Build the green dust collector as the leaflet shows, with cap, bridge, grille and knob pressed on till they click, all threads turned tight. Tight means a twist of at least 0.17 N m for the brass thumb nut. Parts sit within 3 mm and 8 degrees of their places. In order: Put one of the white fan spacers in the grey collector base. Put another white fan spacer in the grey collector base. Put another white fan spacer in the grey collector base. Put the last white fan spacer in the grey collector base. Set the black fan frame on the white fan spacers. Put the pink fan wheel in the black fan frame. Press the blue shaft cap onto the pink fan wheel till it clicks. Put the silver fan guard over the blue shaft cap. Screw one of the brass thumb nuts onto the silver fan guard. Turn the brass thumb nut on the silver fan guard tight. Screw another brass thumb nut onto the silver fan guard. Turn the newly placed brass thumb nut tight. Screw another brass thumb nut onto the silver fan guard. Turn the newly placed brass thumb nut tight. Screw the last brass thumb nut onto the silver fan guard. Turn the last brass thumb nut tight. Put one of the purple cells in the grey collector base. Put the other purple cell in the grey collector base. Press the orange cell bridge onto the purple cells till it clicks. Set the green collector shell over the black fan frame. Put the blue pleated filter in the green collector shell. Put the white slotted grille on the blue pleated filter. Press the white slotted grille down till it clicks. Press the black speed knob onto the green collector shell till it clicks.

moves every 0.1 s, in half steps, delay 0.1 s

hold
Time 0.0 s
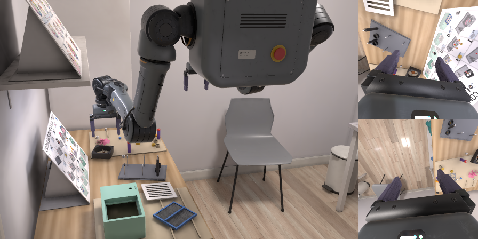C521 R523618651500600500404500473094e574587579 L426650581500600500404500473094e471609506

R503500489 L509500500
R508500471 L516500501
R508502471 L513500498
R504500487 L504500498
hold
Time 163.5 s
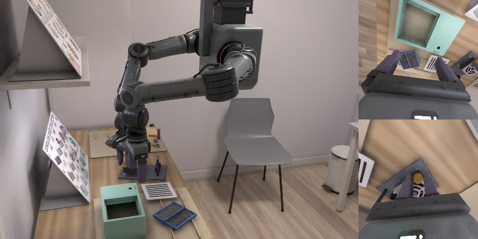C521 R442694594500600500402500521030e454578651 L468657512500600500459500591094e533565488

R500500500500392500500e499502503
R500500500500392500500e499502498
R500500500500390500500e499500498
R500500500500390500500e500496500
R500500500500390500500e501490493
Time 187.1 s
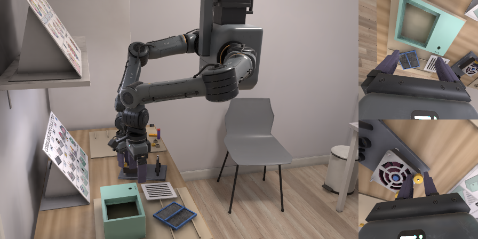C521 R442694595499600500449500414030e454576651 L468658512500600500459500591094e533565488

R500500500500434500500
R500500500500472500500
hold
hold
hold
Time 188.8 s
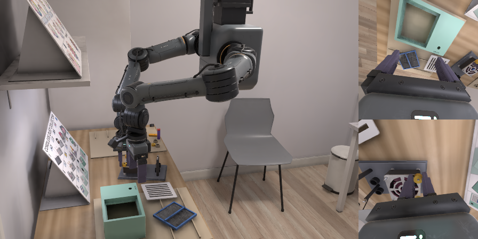C521 R442694594499600501400499503023e453586656 L468657512500600500458500591094e533565488

R502500499497600499500
R502500499500602500500
R502500499500602500500
R502500499499602498500
R502500499499602498500
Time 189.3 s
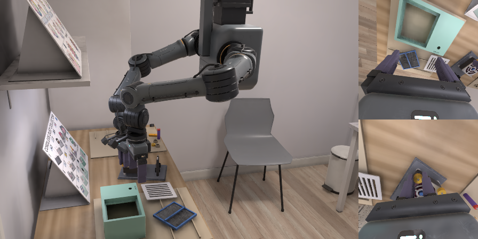C521 R442694594500600501438499579023e454593659 L468657512500600500459500591094e533565488

R502500499500602500500
R502500499500602500500
R502500499497600499500
R502500499497600499500e502510508
R502500499499602498500
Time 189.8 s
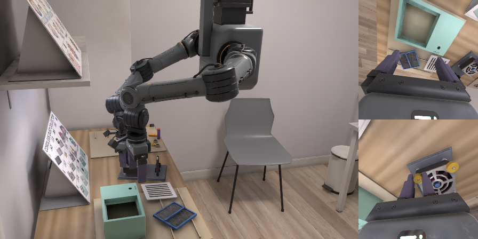C521 R442694595500600500530500595023e456600661 L468657512500600500458500591094e533565488

R502500499500602500500e502506504
R502498499500602500500e500502504
R502498499498602501500e497498504
R502498499497602499500
R500498500499602498500e501502502
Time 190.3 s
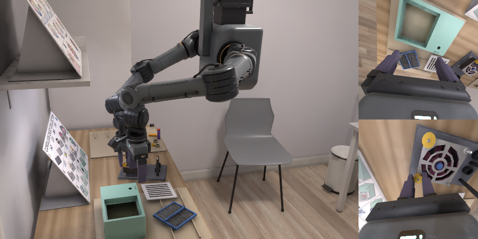C521 R442694594499600499598501520023e457602663 L468657512500600500458500591094e533565488

R501500502502604499500e501498497
R501500502500604500500e499498498
R502500499499596498500e499500503
R502500499499562498500
R502500499500524500500
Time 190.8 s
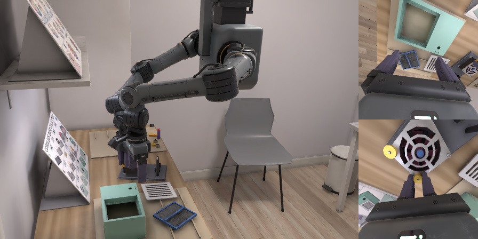C521 R442694594500600499580500440023e457602662 L468657512500600500459500591094e533565488

hold
hold
R502500499500540500500e500498500
R500500500500574500500e499496498
R499500498499554498500
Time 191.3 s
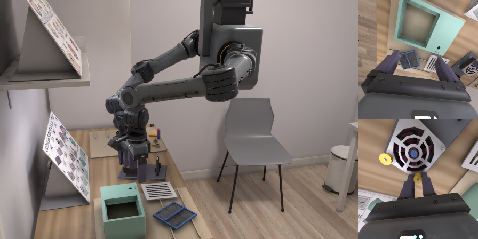C521 R442694595499600500559500419023e457602662 L468657512500600500458500591094e533565488

hold
R502500499500502500500
hold
hold
R502500499500500500512
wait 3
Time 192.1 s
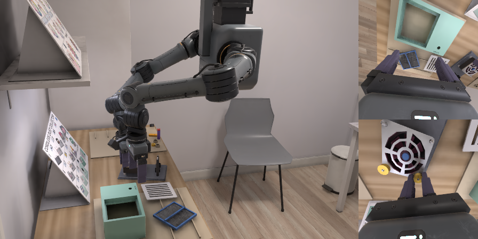C521 R442694594499600499545500411022e457602662 L468657512500600500459500591094e533565488

hold
hold
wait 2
R498480501e490480507
R498458505500498500504e480464510
R498452519500486500500e473454523
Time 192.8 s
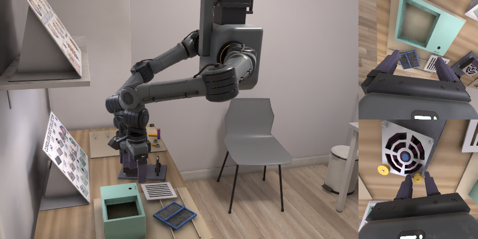C521 R443692594500600499545500411034e456600663 L468657512500600500458500591094e533565488

R501458538500474500500e468446534
R500476554500468500500e471450549
R502492562500466500500e479470556
R503502563502464499500
R501504564502464499500
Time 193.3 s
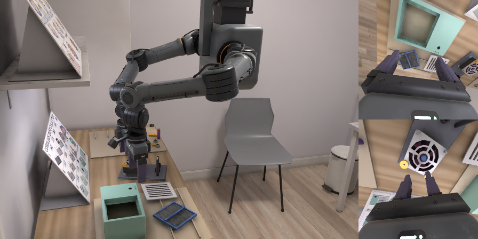C521 R442684605499600499564500423038e449588674 L468657512500600500459500591094e533565488

R500504563499464498500
R501506564499464498500
R501506564500464500500
R500504563500464500500
R500504563500464500500
